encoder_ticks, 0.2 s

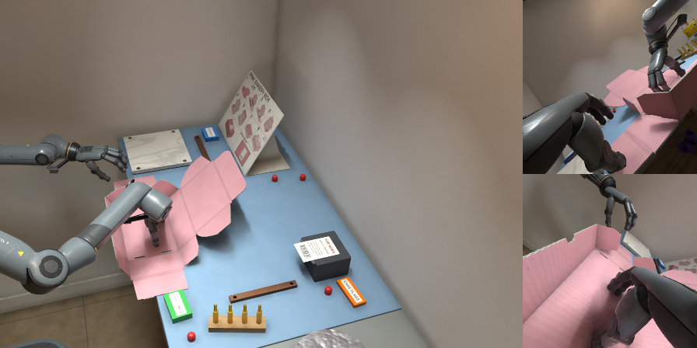R joints 43 25 -46 79 73 -65 -46, 581 4 878, 2 0 -100, 5 100 0, 79, tips 15 -1 124, 28 94 125, 6 93 124, -17 96 121. L joints -26 35 -7 125 38 -15 -10, 496 271 932, 59 -20 -78, -73 26 -63, 62, tips 16 -8 124, 27 -86 125, 6 -87 125, -16 -86 121. Torso joints 729. Base. Camera 467 -1267 2059, 27 75 -60, 95 -31 4
2543,2333,1527,2951,2878,1307,1527,79,15,-1,124,28,94,125,6,93,124,-17,96,121,1749,2443,1964,3466,2479,1875,1936,62,16,-8,124,27,-86,125,6,-87,125,-16,-86,121,729,0,0,2048

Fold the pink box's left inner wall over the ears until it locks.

2541,2324,1521,2923,2880,1313,1514,81,16,-3,124,28,95,124,6,94,125,-17,95,121,1753,2514,1892,3374,2550,2074,1890,63,16,-8,124,27,-86,125,6,-87,125,-16,-85,121,728,0,0,2048
